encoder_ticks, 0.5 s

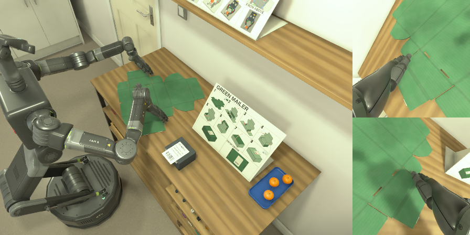R joints 68 44 -62 98 60 -94 63, 500 -225 857, -37 11 -92, 88 -27 -38, 29, tips 55 104 74, 26 143 97, 4 153 102, -17 145 98, -39 120 89. L joints 75 10 -43 43 46 -87 -6, 647 154 859, -34 17 -93, -83 41 38, 29, tips 55 -104 74, 27 -143 97, 5 -153 102, -17 -145 97, -39 -121 88. Torso joints 251. Base. Camera 111 -1014 1932, 38 51 -78, 80 -60 0
2823,2554,1342,3167,2726,975,2761,29,55,104,74,26,143,97,4,153,102,-17,145,98,-39,120,89,2903,2162,1553,2532,2576,1063,1975,29,55,-104,74,27,-143,97,5,-153,102,-17,-145,97,-39,-121,88,251,0,0,2048

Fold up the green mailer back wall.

2801,2549,1334,3155,2707,1000,2759,29,55,104,74,26,143,97,4,154,102,-17,145,98,-40,122,85,2888,2154,1551,2511,2570,1092,1966,29,55,-104,74,27,-143,97,4,-153,103,-18,-144,98,-40,-123,85,251,0,0,2048
